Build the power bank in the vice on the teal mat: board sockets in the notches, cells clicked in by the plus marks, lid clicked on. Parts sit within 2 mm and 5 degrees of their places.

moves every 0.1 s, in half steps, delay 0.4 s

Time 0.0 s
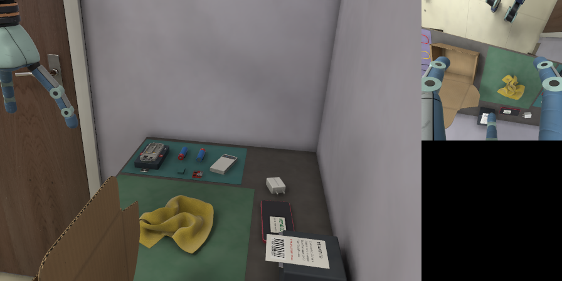C525 R427560387500600500543500590142t500418647i571541647m429541647e345476406

hold
B501502500
B504506500
B509513500
B514519500
B517525500
B520529500
B522532500
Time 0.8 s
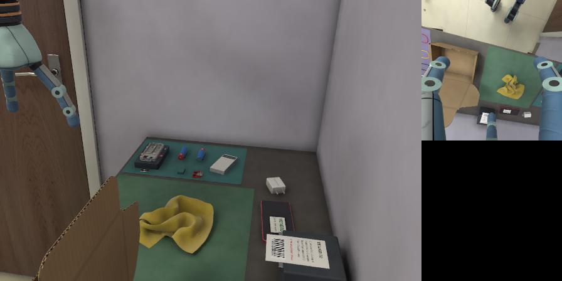C525 R429559388500600500543500590142t500418647i571541647m429541647e348476408

B524534500
B524534501
B524534501
B523532500
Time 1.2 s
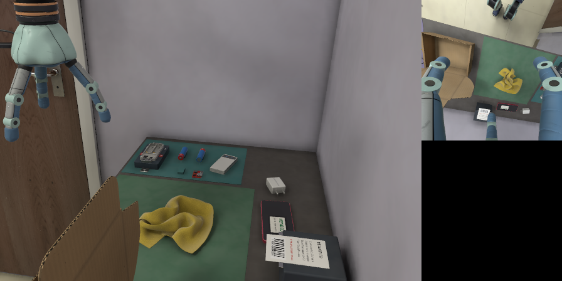C525 R442560396500600500543500590142t500418647i571541647m429541647e361476415

B520529500
B517525500
B514520500
B510515500
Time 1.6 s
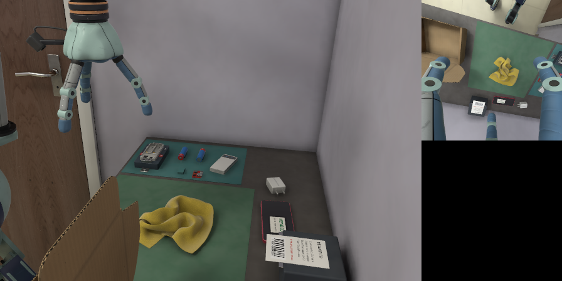C525 R458560406499600500543500590142t500418647i571541647m429541647e377476424

B506508500
hold
hold
hold
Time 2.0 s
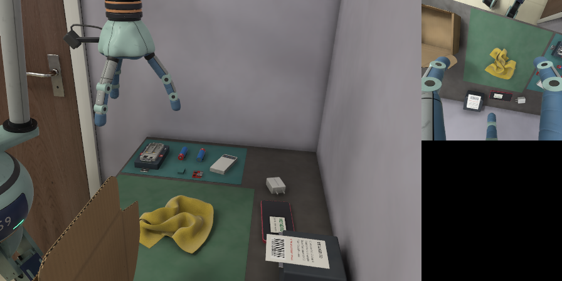C525 R468560411499600500543500590142t500418647i571541647m429541647e386476430

hold
hold
hold
hold
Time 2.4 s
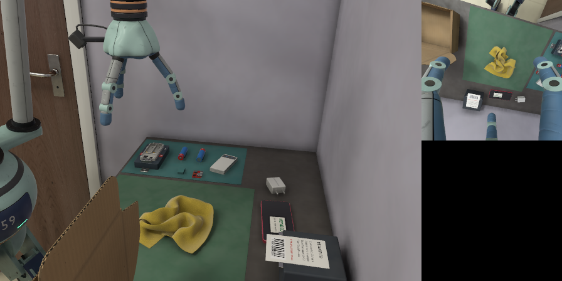C525 R468560411500600500543500590142t500418647i571541647m429541647e387476430

hold
hold
hold
hold
hold
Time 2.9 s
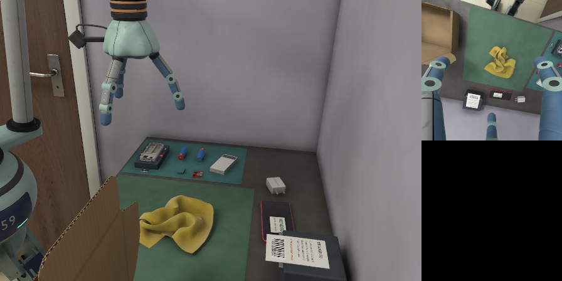C525 R469560411500600500543500590142t500418647i571541647m429541647e387476430

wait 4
R507514520500510500500t500509500i492495500m508495500
R516532541500520500500t500512500i490494500m510494500
R525548561500528500500t500511500i490495500m510495500
R527560575500536500500t500508499i491495499m509495499
R530566583500540498500t500506500i491495500m509495500
R532566587502540498500t500505500i491494500m509494500
R532568587502540500500t500506500i490494500m510494500
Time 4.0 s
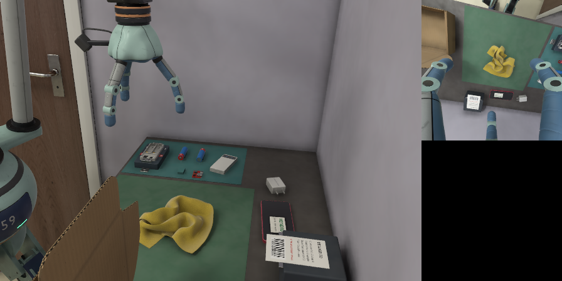C525 R471564417499600500552500586128t500428647i562536647m438536647e391477431

R532568587502542498500t500507500i490494500m510494500
R532568587502542498500t500508500i490495500m510495500
R532568587502542498500t500508500i490494498m510494498
R534568587502542498500t500508500i490494494m510494494
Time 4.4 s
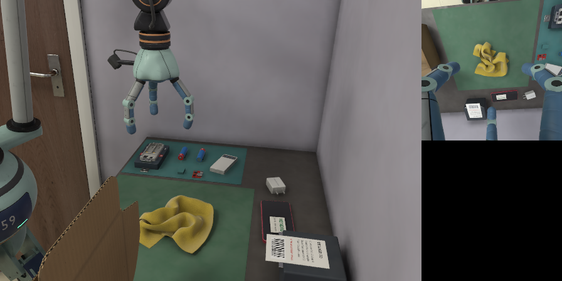C525 R478578435499600500575501567107t500436647i552530647m448530647e401481434

R534566587502540498500t500508500i490494491m510494491
R532568587502540500500t500509500i489494488m511494488
R532568587502542500500t500511495i490494491m510494491
R532568583502542498500t500512491i490495495m510495495
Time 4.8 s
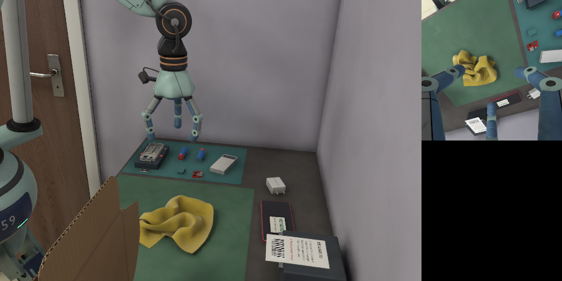C525 R484593454500600499592501540082t500445647i540523646m460523646e414487440

R531568579502540498500t500512488i491495498m509495498
R525568563502532498500t500513490i495497499m505497499
R516564543502522498500i495497500m505497500
R509554524t500507498
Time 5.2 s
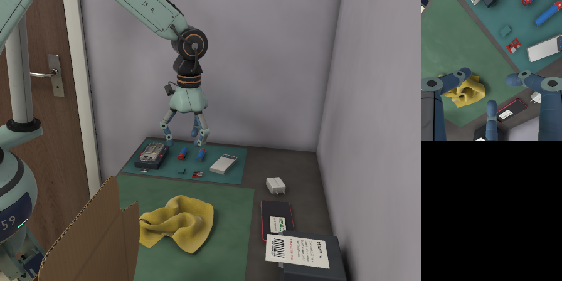C525 R491608473499600499600501510053t500458644i526515634m474515634e427497450

R504544510t500505499i497498500m503498500
R502524504t500505500
R500508500t500505500
Rt500503500i498499499m502499499
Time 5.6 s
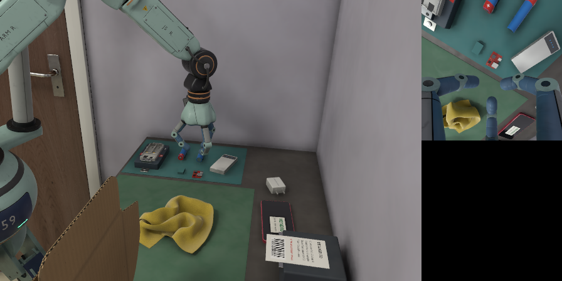C525 R496623485499600500599501488032t500472633i519511633m481511633e435507457

Rt500505497i494496496m506496496
R500504500t500501499i498499499m502499499
R502520500500494500500t500501501i502501501m498501501
R502538500502488498500
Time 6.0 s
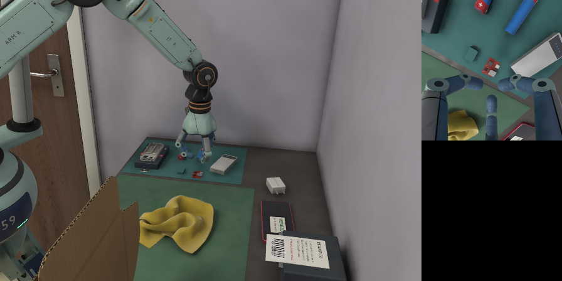C525 R496627486500600500599500488025t500478633i517510633m483510633e436509457

R502548500504484498500
R500548500504484498500
R500542500
R500532500
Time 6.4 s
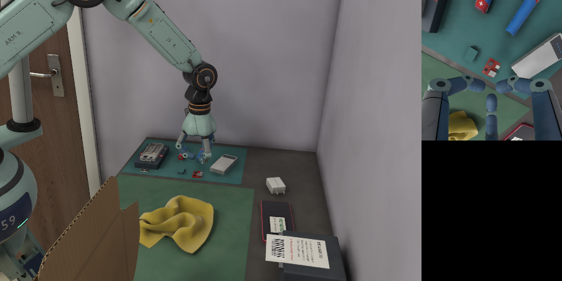C525 R497630486500600500600500491021t500480632i515509632m485509632e438511458

R500516500
hold
hold
R500502500
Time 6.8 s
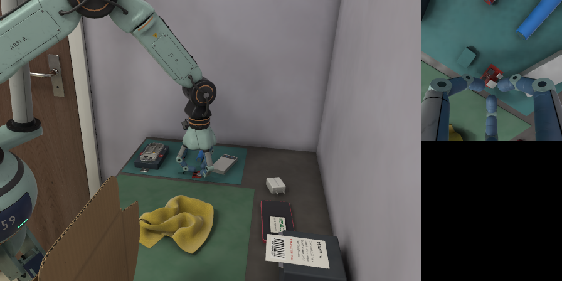C525 R497640486501600503600499500023t500480633i517510632m483510632e441516459

R502502500t500506500i496498500m504498500
hold
Rm504498500
Rt500504499i496498500m504498500
Rt500504499i496498500m504498500
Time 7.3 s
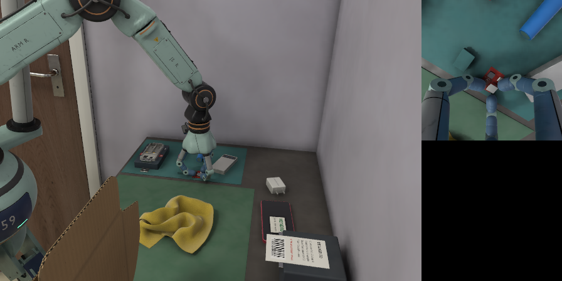C525 R497641486502600503600498500023t500480633i517509632m483510632e441516459

Rt500499500i500500501m502499500
Rt500501499i498499498m503499498
Rt500502497i495497496m505497496
R500500500
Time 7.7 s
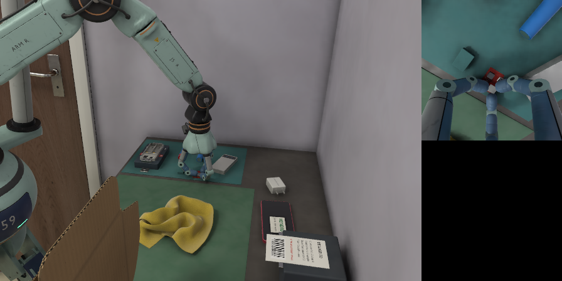C525 R497641486502600503600499500013t500487633i513507632m487507633e441516459

R500486500t500503498
R498466500
R492444502i494498496
R482434507500506500500
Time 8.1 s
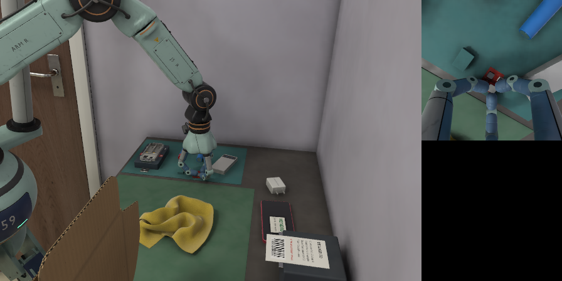C525 R497641486501600503600499500012t500487632i513507632m488507633e441516459

R461450516500538502500
R439474523500572502500
R423490527500588502500
R415496532500592502500
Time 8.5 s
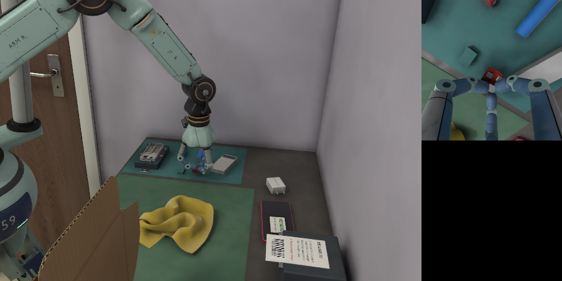C525 R496632486502600503600498499012t500487632i513507632m488507633e436509457

R413500532500592500500
R413500532500592500500
R413500530502592502500
R421502527502588502500
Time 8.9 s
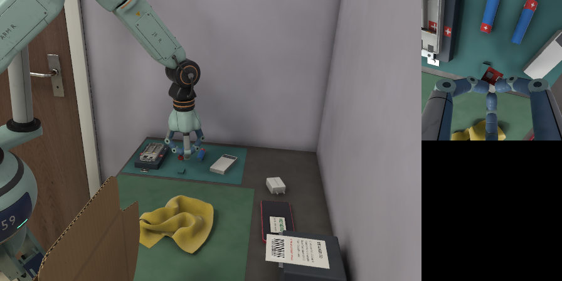C525 R482627491502600501586499448012t500487632i513507632m488507633e428501460

R439502523500576502500
R457506516500558502500
R470512511500532502500
R478516507
